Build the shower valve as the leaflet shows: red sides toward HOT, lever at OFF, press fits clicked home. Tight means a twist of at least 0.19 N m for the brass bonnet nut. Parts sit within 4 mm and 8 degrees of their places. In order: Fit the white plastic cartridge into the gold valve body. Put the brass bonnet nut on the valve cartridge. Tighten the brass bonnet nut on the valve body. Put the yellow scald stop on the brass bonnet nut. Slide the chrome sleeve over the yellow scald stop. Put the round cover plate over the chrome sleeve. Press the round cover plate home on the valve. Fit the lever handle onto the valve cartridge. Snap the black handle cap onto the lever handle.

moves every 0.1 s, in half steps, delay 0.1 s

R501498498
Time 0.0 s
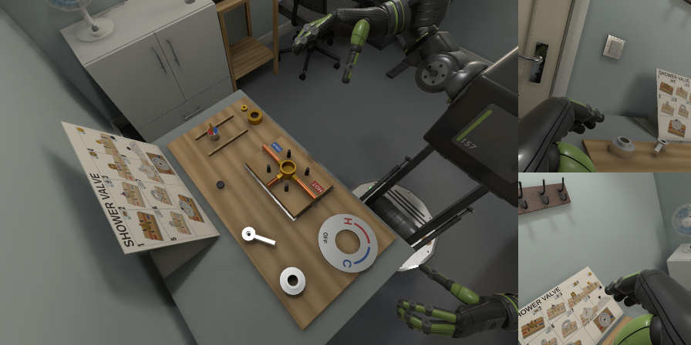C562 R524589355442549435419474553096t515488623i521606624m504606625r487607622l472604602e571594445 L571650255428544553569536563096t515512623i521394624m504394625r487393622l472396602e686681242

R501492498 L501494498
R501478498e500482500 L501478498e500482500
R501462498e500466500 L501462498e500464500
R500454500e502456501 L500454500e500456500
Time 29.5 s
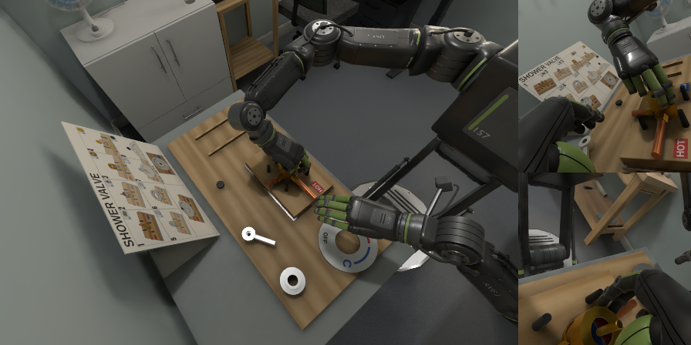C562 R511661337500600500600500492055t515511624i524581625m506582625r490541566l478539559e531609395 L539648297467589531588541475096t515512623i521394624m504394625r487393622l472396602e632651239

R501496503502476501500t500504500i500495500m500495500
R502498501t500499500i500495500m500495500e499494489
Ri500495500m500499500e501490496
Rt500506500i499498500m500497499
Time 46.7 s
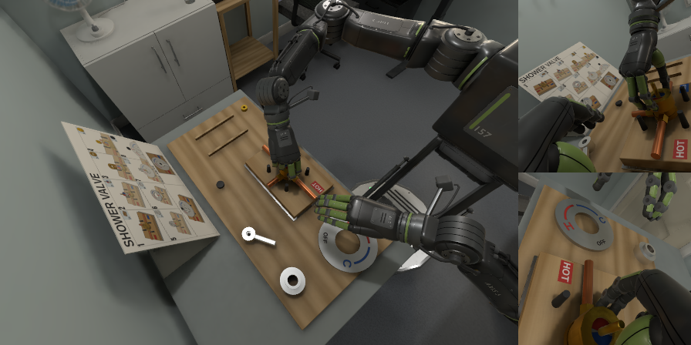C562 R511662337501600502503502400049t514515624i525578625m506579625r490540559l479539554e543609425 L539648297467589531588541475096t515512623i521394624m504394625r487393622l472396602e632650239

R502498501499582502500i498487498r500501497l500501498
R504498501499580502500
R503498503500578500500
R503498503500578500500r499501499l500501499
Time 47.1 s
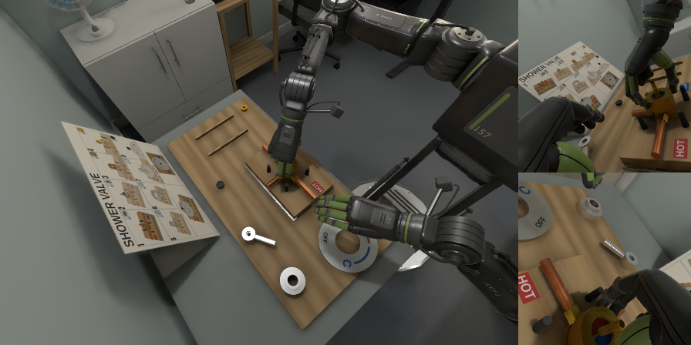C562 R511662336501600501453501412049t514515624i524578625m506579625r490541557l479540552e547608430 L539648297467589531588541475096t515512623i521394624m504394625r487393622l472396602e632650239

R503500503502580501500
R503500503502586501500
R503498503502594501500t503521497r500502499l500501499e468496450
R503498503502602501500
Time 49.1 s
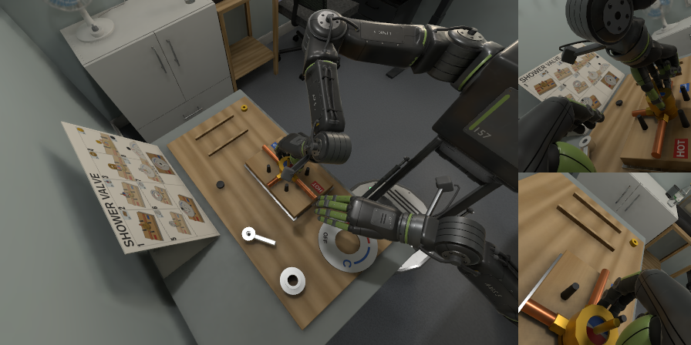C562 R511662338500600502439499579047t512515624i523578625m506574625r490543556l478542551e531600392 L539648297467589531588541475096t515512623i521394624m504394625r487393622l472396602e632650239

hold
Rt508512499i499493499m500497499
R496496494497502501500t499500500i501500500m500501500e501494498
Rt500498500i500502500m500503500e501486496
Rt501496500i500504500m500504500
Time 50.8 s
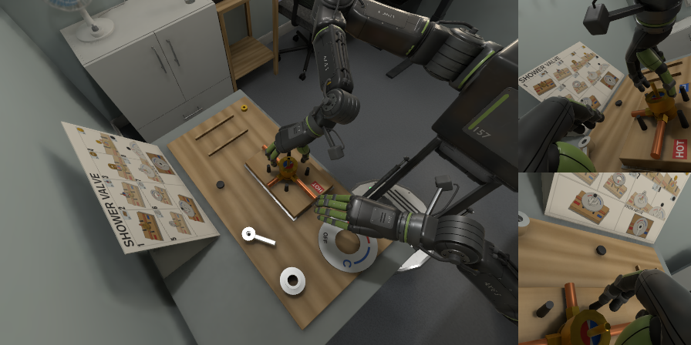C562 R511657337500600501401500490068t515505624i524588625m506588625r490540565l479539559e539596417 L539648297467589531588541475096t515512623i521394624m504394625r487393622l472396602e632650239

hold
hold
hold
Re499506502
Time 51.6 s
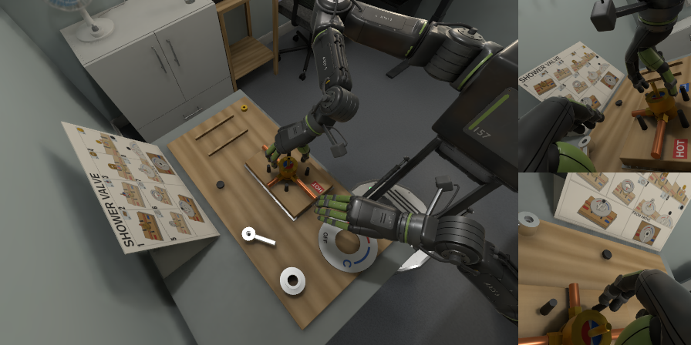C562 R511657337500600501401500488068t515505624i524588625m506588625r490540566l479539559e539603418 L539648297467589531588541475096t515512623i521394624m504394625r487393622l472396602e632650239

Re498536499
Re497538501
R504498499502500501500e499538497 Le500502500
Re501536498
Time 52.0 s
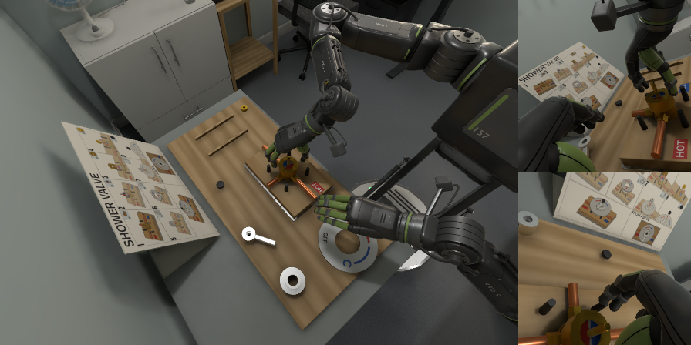C562 R511657337500600501401500488068t515505624i524588625m506588625r490540566l479539559e539611418 L539648297467589531588541475096t515512623i521394624m504394625r487393622l472396602e632651239

Re499536496
Re501546496
R502498501500498500500e502544492
Re504542495
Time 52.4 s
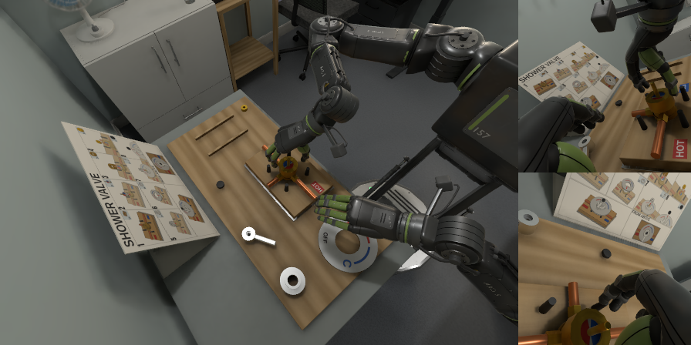C562 R511657337500600501401500487068t515505624i524588625m506588625r490540566l479539559e539619417 L539648297467589531588541475096t515512623i521394624m504394625r487393622l472396602e632650239

Re503542490
Re504544489
Re505548485
R504498499502500501500e503538484
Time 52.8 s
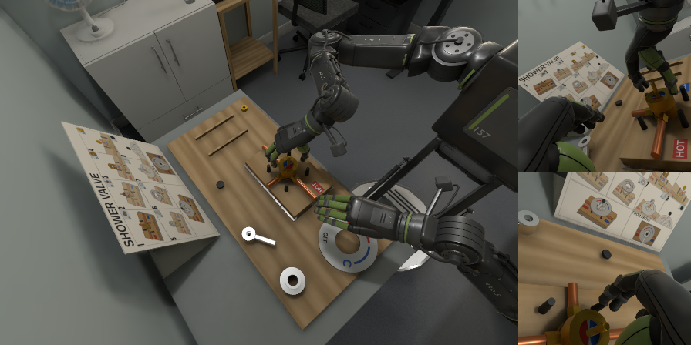C562 R511657337500600501401500487068t515505624i524588625m506588625r490540566l479539559e540629415 L539648297467589531588541475096t515512623i521394624m504394625r487393622l472396602e632650239

hold
hold
hold
R498498508499500502500t500507500i500493500m500493500
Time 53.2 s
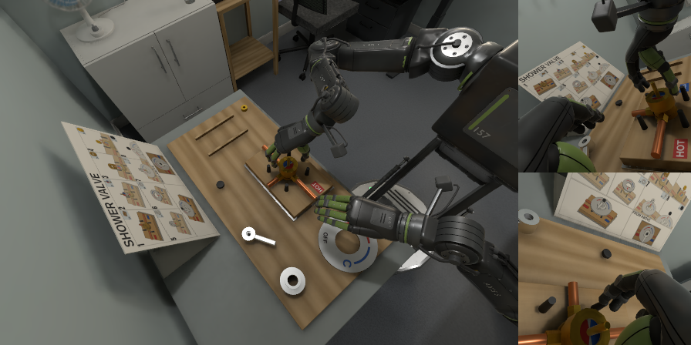C562 R511657337500600501401500487068t515505624i524588625m506588625r490540566l479539559e540631414 L539648297467589531588541475096t515512623i521394624m504394625r487393622l472396602e632650239

R491498520499502504500t500512500i500488500m500488500
R480498550499504508500t500512500i500488500m500488500
R467498578500506513500t500502500i500499500m500499500
R456498597501506515500t500509499i499497499m500497499r500500498l500500499
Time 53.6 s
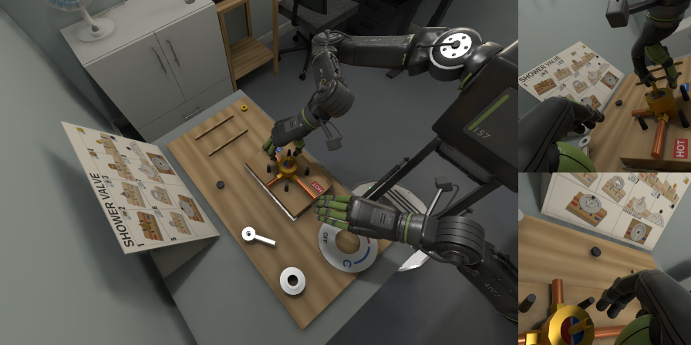C562 R505658347495600501401495490046t515516624i524577626m506577625r490540566l479539559e545627424 L539648297467589531588541475096t515512623i521394624m504394625r487393622l472396602e632650239

R452496604501506515500t500503500i500498500m500497500r499500500l500500501
R451496606501506517500i500496500r500500501
R452496604501508517500t500505499i500496500m500497500r500501500l501500500
R453498607501508517500t500499500i500499500m500501500r501500500
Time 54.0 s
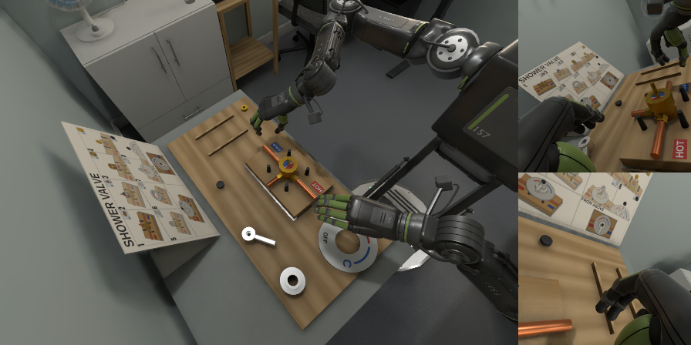C562 R493658370483599502402483495039t515520624i524574625m506574625r490540566l479539560e557611442 L539648297467589531588541475096t515512623i521394624m504394625r487393622l472396602e632650239

R451500606503508518500t500499500m500500501
R451512606503508516500
R452526604501508515500r499500500
R452542602501508517500l500500501
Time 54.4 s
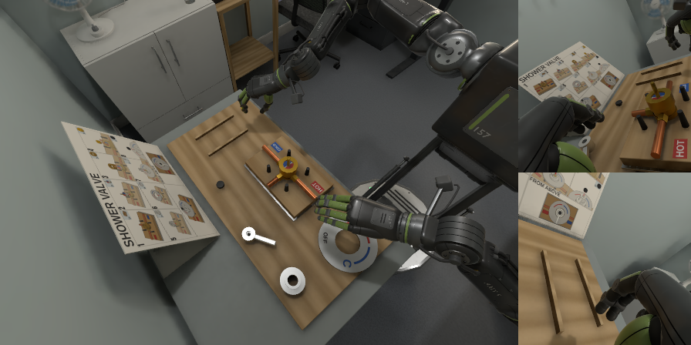C562 R480663396471596505404471501040t515520624i524574625m506574626r490540566l479539559e567598447 L539648297467589531588541475096t515512623i521394624m504394625r487393622l472396602e632650239

R455550595503506516500
R469540570503504511500
R482522543501504509500
R494506519
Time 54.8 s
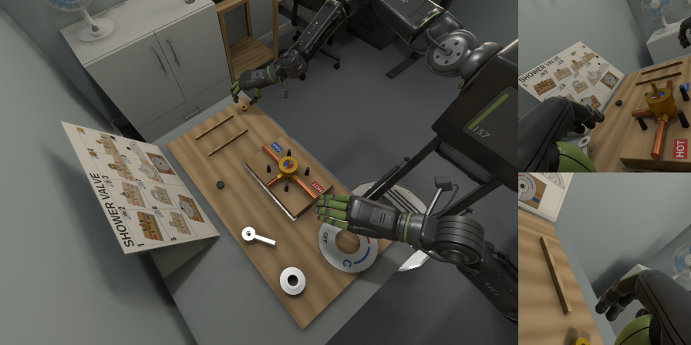C562 R473670409464593507407464504040t515519624i524574625m506574626r490540566l479539560e567598448 L539648297467589531588541475096t515512623i521394624m504394625r487393622l472396602e632650239

hold
R503496499
hold
hold
hold
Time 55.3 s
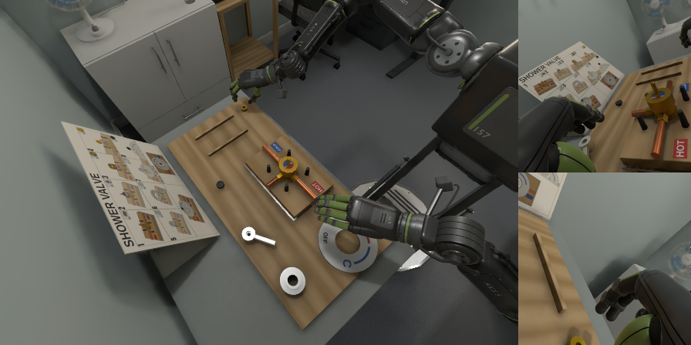C562 R473671410464593507407463504040t515519624i524574625m506574626r490540566l479539560e567598448 L539648297467589531588541475096t515512623i521394624m504394625r487393622l472396602e632650239

R503496499
R501496496
hold
hold
hold
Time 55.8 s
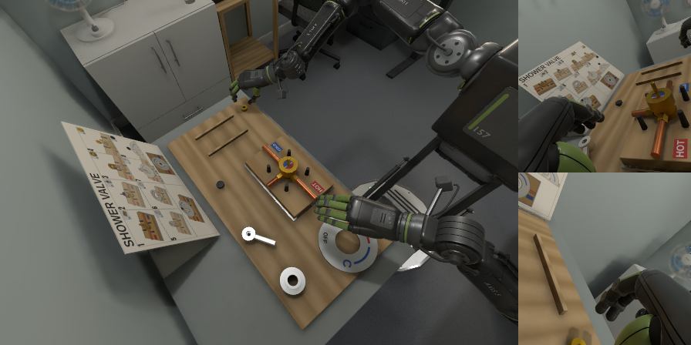C562 R473671409464593507407463504040t515519624i524574625m506574626r490540566l479539560e567598448 L539648297467589531588541475096t515512623i521394624m504394625r487393622l472396602e632650239

R502496501498500493500
R499498502497500484500
R497502503493500470500
R496508501490500459500
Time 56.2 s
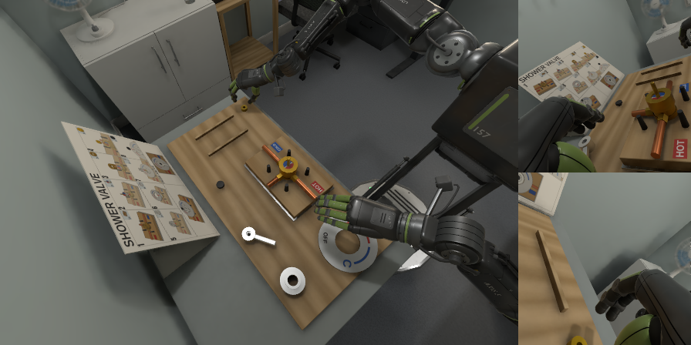C562 R473671410476597505403475505040t515519624i524574625m506574626r490540566l479539560e566598447 L539648297467589531588541475096t515512623i521394624m504394625r487393622l472396602e632650239

R496516499490500459500
R499532497492498466500
R501534498494498479500t500504500i500495500m500494499
R503526499497500491500
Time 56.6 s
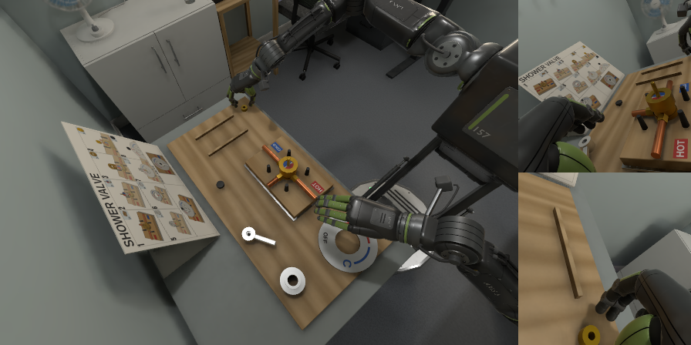C562 R472678409501600499400501505036t515521624i524572625m506571625r490540566l479539560e561605445 L539648297467589531588541475096t515512623i521394624m504394625r487393622l472396602e632650239

R504514499t500504500i500495500m500494499
R504506499t500504500i500495500m500495500
Ri500495500
Rt500503500i500495500m500496500
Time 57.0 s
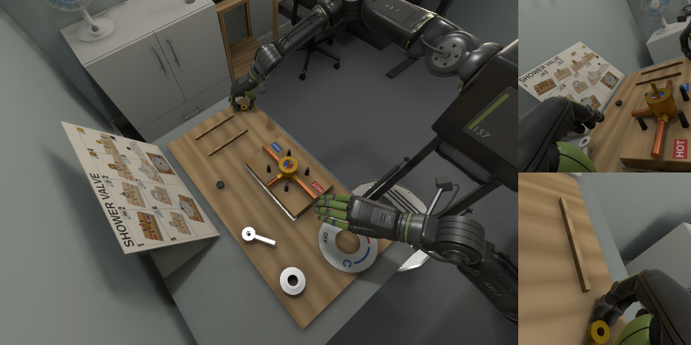C562 R473680409502600499400502505026t515525624i524566625m506566625r490540566l479539560e561606444 L539648297467589531588541475096t515512623i521394624m504394625r487393622l472396602e632650239

Rt500504500i500495500m500495500
Rt500504500i500495500
Rt500504500i500494500m500496500
Rt500499500i500494500m501500500
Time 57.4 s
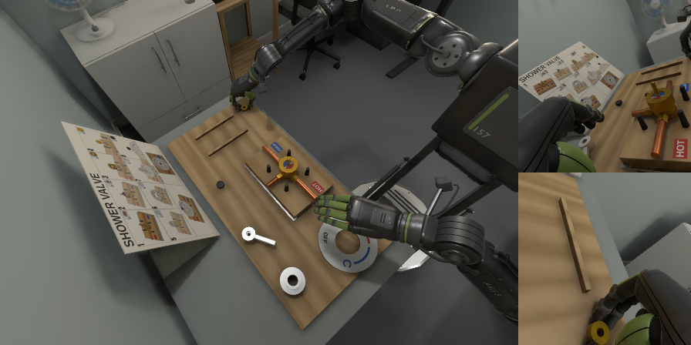C562 R472680409501600499400501505020t515527625i524562626m506562625r490540566l479539560e561606444 L539648297467589531588541475096t515512623i521394624m504394625r487393622l472396602e632650239

Rt500505499i499497499m500498499l500500499
R503490499t501512497i499496498m500496498r500500498l500500498
R503474499t502519495i498494497m499493497r500500497l500500497
R507448490502494501500i499492497m500493497l501500497
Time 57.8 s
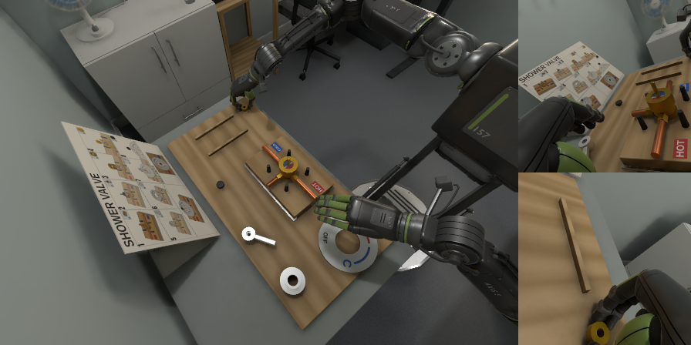C562 R472677409502600499400502505017t515529624i524562626m506561625r490540564l479539558e561606444 L539648297467589531588541475096t515512623i521394624m504394625r487393622l472396602e632650239

R517422472502486501500t501517495i499490497m500491497r500500497
R530408447500474500500r500500497l501501498e516478509
R542402421498464499500l501500498e516484509
R551406407498456499500r500500497l500500498e509492505
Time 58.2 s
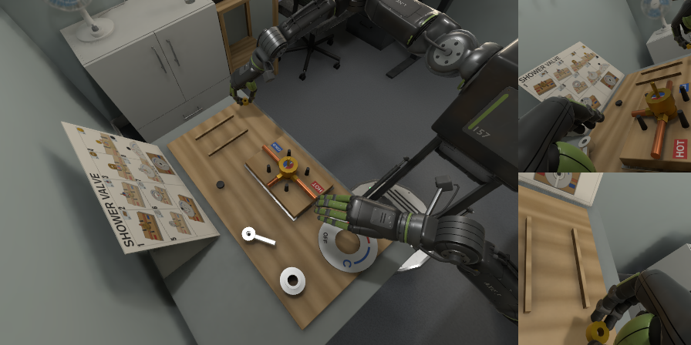C562 R478660399501600500401501487017t515529624i525561626m506561625r490540561l479540555e564601446 L539648297467589531588541475096t515512623i521394624m504394625r487393622l472396602e632650239

R553408401500454500500l500500498
R553424400501452498500
R551454399501452498500r500501497l500501498
R551480401498454499500
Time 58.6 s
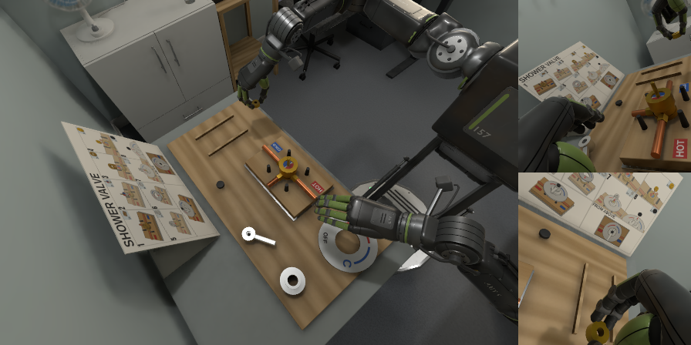C562 R489644378501600501411501454017t515529624i525560626m506561625r490540559l479540553e562604445 L539648297467589531588541475096t515512623i521394624m504394625r487393622l472396602e632650239

R551492401498454499500
R553496401500452500500r500501499l500501499
R553496401500452500500
R553498401501454498500
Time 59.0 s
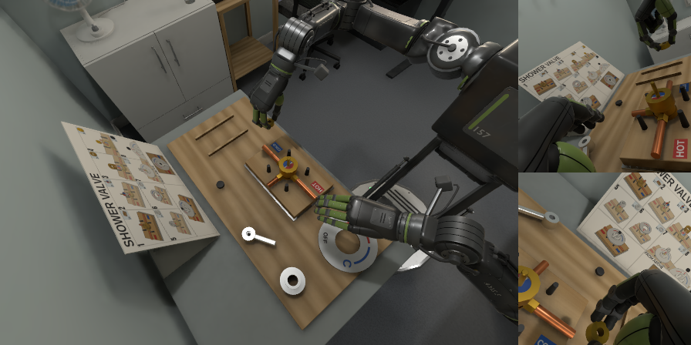C562 R500643357501600501433501426017t515529624i525560626m506561625r490541557l478541551e553616437 L539648297467589531588541475096t515512623i521394624m504394625r487393622l472396602e632650239

R551498401501454498500r500502499
R545502414498460499500e461538443
R535512436498470499500
R523520461500482500500
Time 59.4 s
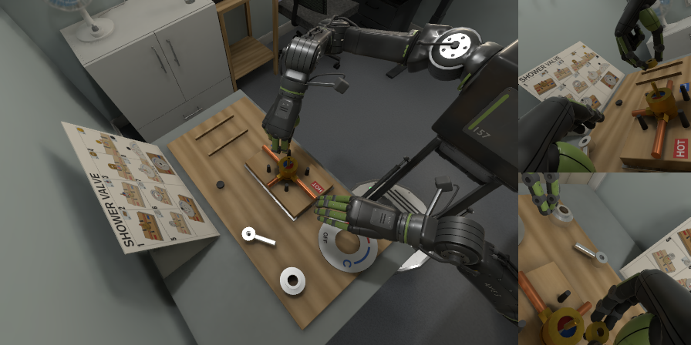C562 R509645339501600501458501409017t515529624i525560626m506561625r490543556l478541551e545625425 L539648297467589531588541475096t515512623i521394624m504394625r487393622l472396602e632650239

R512524483500492500500
R505518497
hold
hold
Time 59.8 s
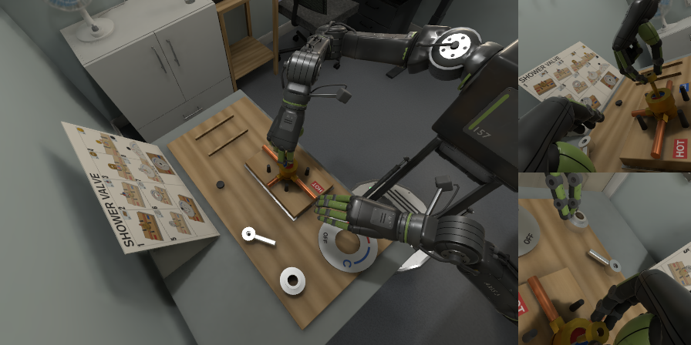C562 R511649337501600501461501408017t515529624i525560626m506561625r490543556l478541551e545626425 L539648297467589531588541475096t515512623i521394624m504394625r487393622l472396602e632650239

R503498499
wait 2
R503498499499498502500
R501500498499498504500
R501502498
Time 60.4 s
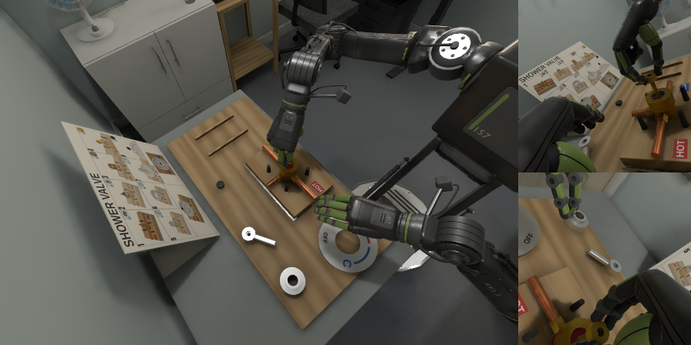C562 R511649336500600501462501408017t515529624i525560626m506561625r490543556l478541551e545627425 L539648297467589531588541475096t515512623i521394624m504394625r487393622l472396602e632650239

R503502499
R504504499
R504506501
R502506501
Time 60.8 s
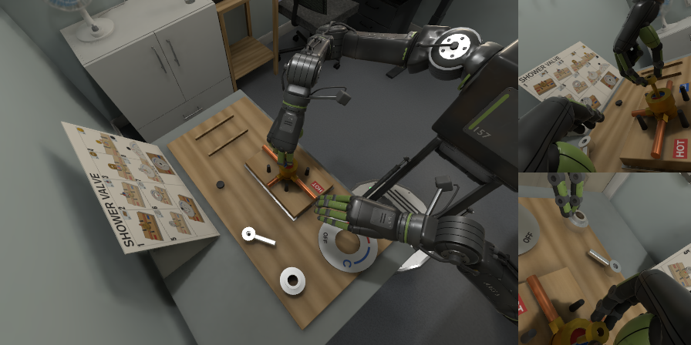C562 R511650336499600500462500408017t515529624i525560626m506561625r490543556l478541551e545627425 L539648297467589531588541475096t515512623i521394624m504394625r487393622l472396602e632650239

R503504499
R503502499
Rt502517495i497491497
hold
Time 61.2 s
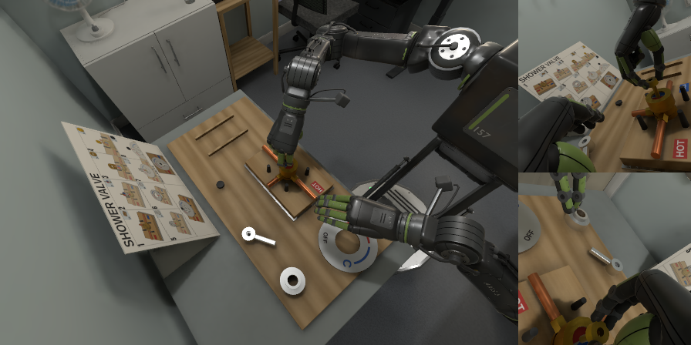C562 R510651336500600500462500408017t515529624i525560626m506561625r490543556l478541551e545627425 L539648297467589531588541475096t515512623i521394624m504394625r487393622l472396602e632650239

hold
R503502499
R503510499
R504522499
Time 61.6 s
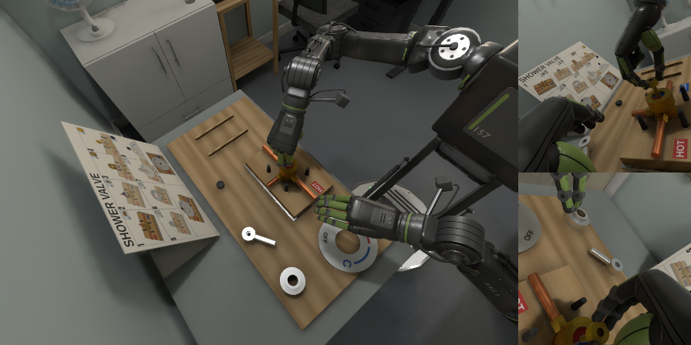C562 R510652336499600500462500408017t516529624i523561626m506560625r490543556l478541551e546627426 L539648297467589531588541475096t515512623i521394624m504394625r487393622l472396602e632650239

R504530501
R503524499
R503514499t501513496i499493497m500494497
R503506499t500504499i500498499m500498499
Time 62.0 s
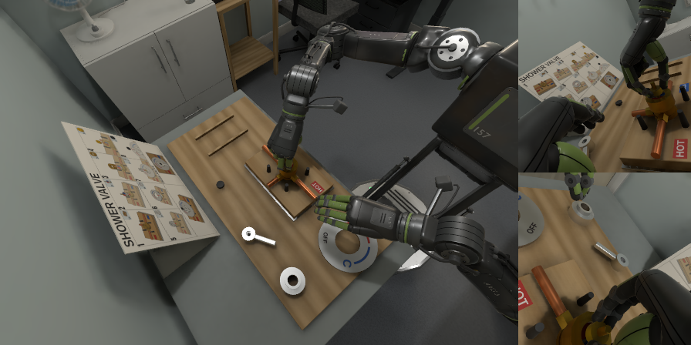C562 R510658336500600500462500408017t516529624i523561626m506560625r490543556l478541551e547628427 L539648297467589531588541475096t515512623i521394624m504394625r487393622l472396602e632650239

Rt500499500i500501500m500501500
Rt500497500i500503500m500503500
Rt500495500i499505500m500505500
Rt500492500i500511500m500511500r500498504l500499501
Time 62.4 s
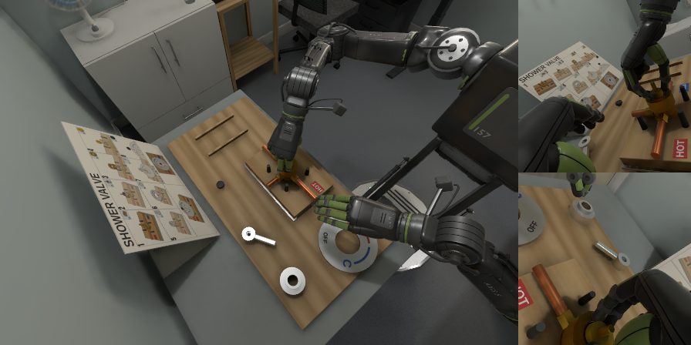C562 R510658336500600500462500408021t516526624i523563625m506563625r490543556l478541551e547628427 L539648297467589531588541475096t515512623i521394624m504394625r487393622l472396602e632650239

Rt499492500i500509500m500509500r500499504l501498505
Rt499493500i501508500m500505500r500498507l500499504
Rt499499500l500499503
Rt500503500r500500503l500500502
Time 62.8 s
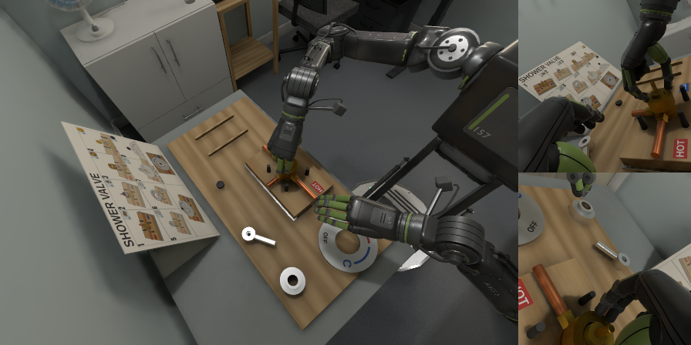C562 R510659336500600500462500408039t515518624i524573625m506572625r490541562l478540555e547628427 L539648297467589531588541475096t515512623i521394624m504394625r487393622l472396602e632650239

Rt500504500i500498500r500500502
R503488499t500489500i500511500m500515500r500500502l501500502 L506496496
R503472499t500478500i500521500m499529499 L509496490
R503464484499504497500t500479500m500524500r500500502l500500502 L523498474
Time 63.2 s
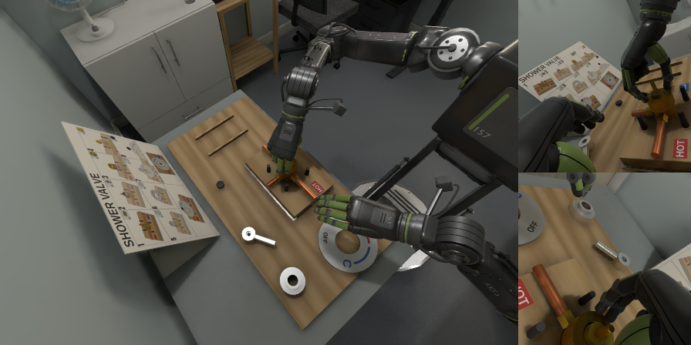C562 R510657336500600500462500408048t515516625i524579626m507579626r490541565l479539557e546628426 L539647296467589531588541475096t515512623i521394624m504394625r487393622l472396602e633650238

R501470458496512494500m500511500l500500502 L541498450
R501484427493520489500 L553498433
R499492399490526484500m500498500 L558498424
R499496384489530482500 L552500435
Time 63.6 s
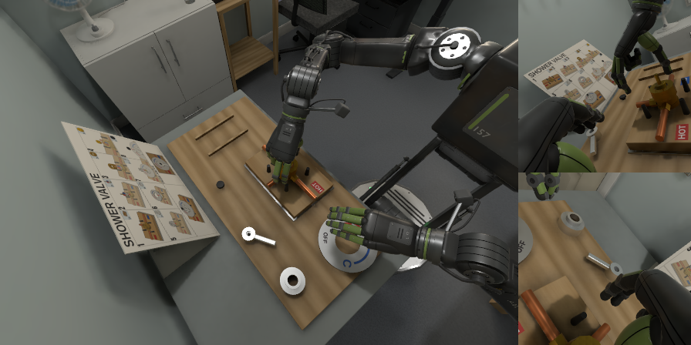C562 R510652325506600496452499412082t515498624i524595625m506596626r490541566l478539559e540633412 L548648285467589530588541475096t515512623i521394624m504394625r487393622l472396602e646650230

R499498380487532481500 L537498455
R498500382487532483500 L522498478
R499498384486532485500
R500502382483532486500
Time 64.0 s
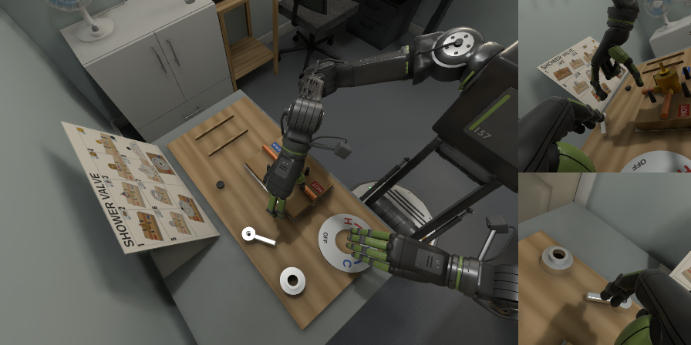C562 R510652298518597485433501426082t515498624i524595625m506596625r490541566l478539559e535638388 L555648277467589531588541475096t515512623i521394624m504394625r487393622l472396602e653649227

R500512382481532488500
R499530384480532489500
R501546387480532489500e520526418
R501550406483526493500
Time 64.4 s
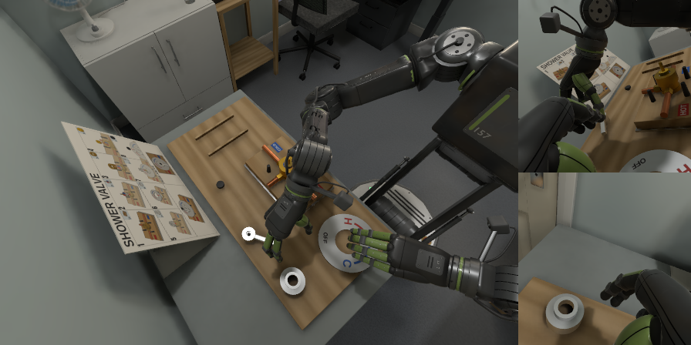C562 R511656272522592467417500444082t515498624i524595625m506596625r490541566l478539559e538643368 L555648277467589531588541475096t515512623i521394624m504394625r487393622l472396602e653649227

R499534437489518496500
R500518466492510498500
hold
R501500503497502501500
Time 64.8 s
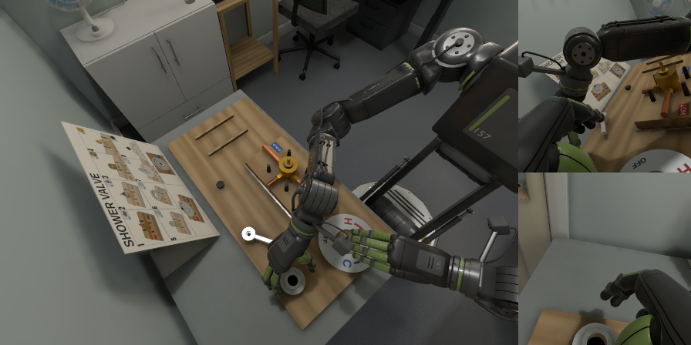C562 R511663258522588458411500454082t515498624i524595625m506596625r490541566l479539559e541645362 L555648277467589531588541475096t515512623i521394624m504394625r487393622l472396602e653649227

hold
hold
hold
hold
R499500504
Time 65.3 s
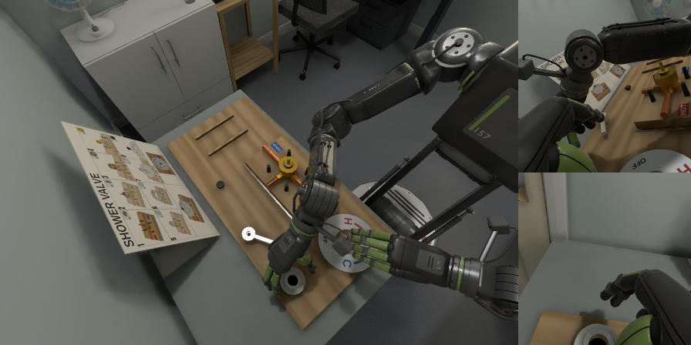C562 R511663259521588458411499455082t515498624i524595625m506596625r490541566l479539559e541646362 L555648277467589531588541475096t515512623i521394624m504394625r487393622l472396602e653649227

L499498502
hold
hold
hold
R501502503
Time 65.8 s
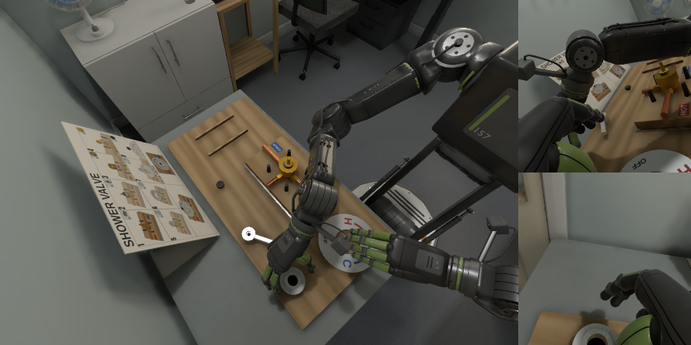C562 R511663259521588458411499455082t515498624i524595625m506596625r490541566l479539559e541646362 L554648277467589531588541475096t515512623i521394624m504394625r487393622l472396602e652649227

R503508505
R503522505
R501534503
R502544501
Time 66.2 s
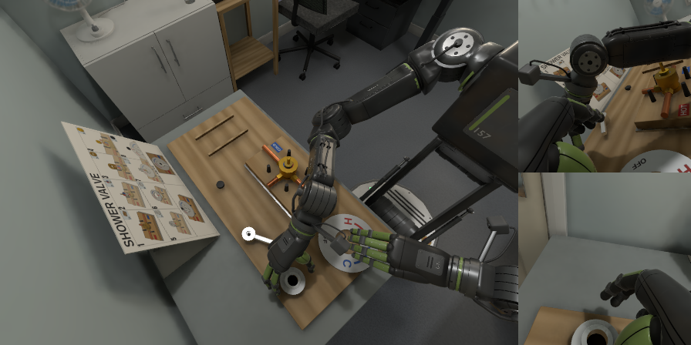C562 R511668259521588458411499455082t515498624i524595625m506596625r490541566l479539559e542648363 L554648277467589531588541475096t515512623i521394624m504394625r487393622l472396602e652649227

R502542501t500505500i500495500m500495500
R502532501
R502520501i500495500m500495500
R502510501t500504500i500495500m500495500
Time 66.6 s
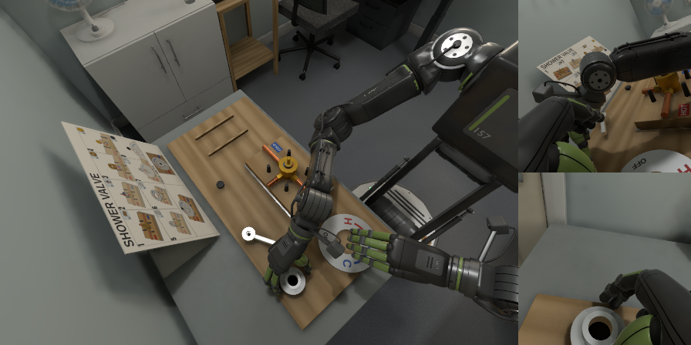C562 R511676259521588457411499455072t515503625i524589625m506590625r490541566l479539559e544651364 L554648277467589531588541475096t515512623i521394624m504394625r487393622l472396602e652649227

R501504503t500504500i500495500m500495500
Rt500504500i500495500m500495500
Rt500504500i500495500m500495500
R502498501t500504500i500495500m500495500
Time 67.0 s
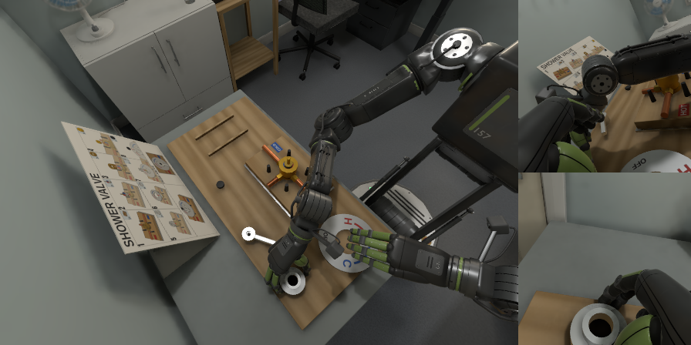C562 R511676259521588458411499455062t515507625i524584625m506585625r490541566l479539559e544652364 L554648277467589531588541475096t515512623i521394624m504394625r487393622l472396602e652649227

Rt500504500i500495500m500495500
Rt499500500i500499500m500499500
Rt500508500i499497500m500497499r500500499l500500499
Rt501517499i499493500m500493499r500500497l500500497
R504498501t501524497i499489499m500490498l501500497
Rr500500497
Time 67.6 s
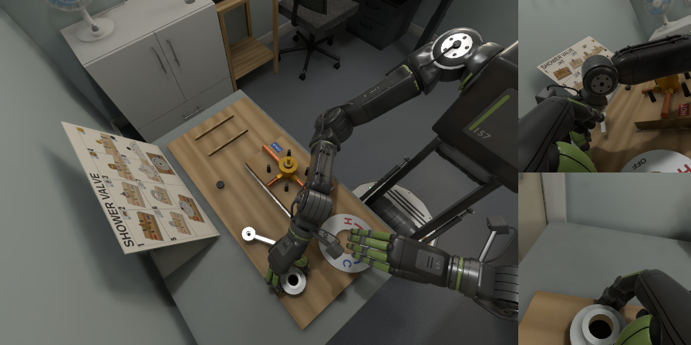C562 R511676259521588457411499455058t515509624i524582626m506582625r490541564l479539557e544652364 L554648277467589531588541475096t515512623i521394624m504394625r487393622l472396602e652649227

Rt501523497i499487499m500488498r500500497l501501498
Rl501500498
Rr500500497l500500498
R501488503r500500497l500500498
R501474503
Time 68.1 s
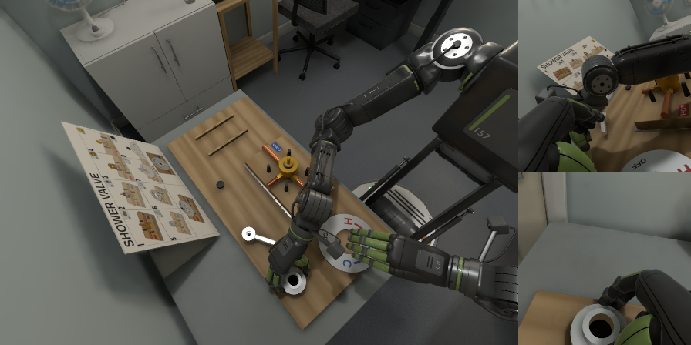C562 R511676259521588458411499455057t515510624i524582626m506582625r491541560l479540554e544651364 L554648277467589531588541475096t515512623i521394624m504394625r487393622l472396602e652649227

R501450511t502523497r499501497l500501498
R501428530
R501410557
R503406583r500501498l500501499e472466560
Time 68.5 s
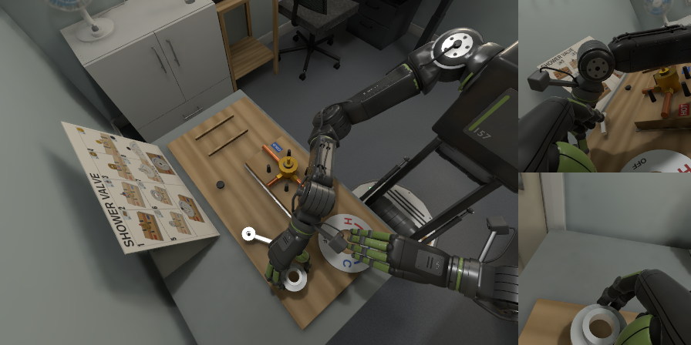C562 R511665264521588457411499455057t515510624i524582626m506582625r490541557l479541552e541647368 L554648277467589531588541475096t515512623i521394624m504394625r487393622l472396602e652649227

R504410600
R503412608
R502430610
R503458608
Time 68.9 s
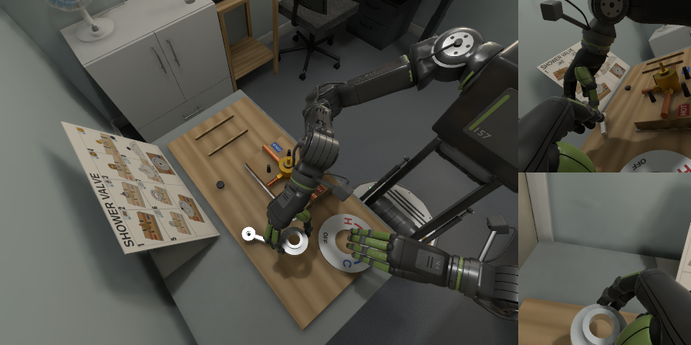C562 R511646285520588457411499455057t515510624i524582626m506582625r490542556l478542551e536641386 L554648277467589531588541475096t515512623i521394624m504394625r487393622l472396602e653649227

R503484608
R503496608
R503498608
R503498608
